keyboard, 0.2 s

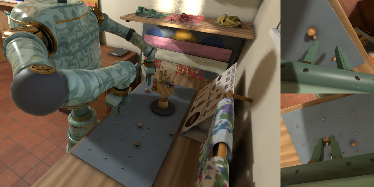R -88 464 513, -18 98 10, 48 0 88, 17. L 72 553 926, 0 100 1, -20 -1 98, 41. Base. Camera 617, 2 58 82, 100 -4 0

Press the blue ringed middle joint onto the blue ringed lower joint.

R> d34 r23 w18 x16
